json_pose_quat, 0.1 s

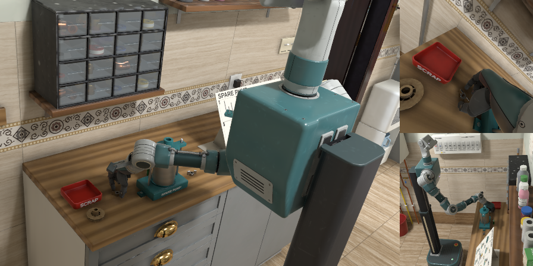R 579 45 870, 0 -1 -100, 100 1 0, 20, tips 15 22 125, 15 71 125, 6 44 74, -10 40 66, -22 39 59. Base. Camera -349 691 1721, 60 -65 -47, -66 -73 15
{"arm": {"position": [0.579, 0.045, 0.870], "rotation": [0.004, 0.705, 0.710, -0.001], "gripper": 0.020, "thumb": [0.015, 0.022, 0.125], "index": [0.015, 0.071, 0.125], "middle": [0.006, 0.044, 0.074], "ring": [-0.010, 0.040, 0.066], "little": [-0.022, 0.039, 0.059]}, "base": [0.000, 0.000, 0.000]}

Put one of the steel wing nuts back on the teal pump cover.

{"arm": {"position": [0.579, 0.045, 0.865], "index": [0.015, 0.072, 0.126], "middle": [0.007, 0.044, 0.074], "little": [-0.021, 0.039, 0.059]}}
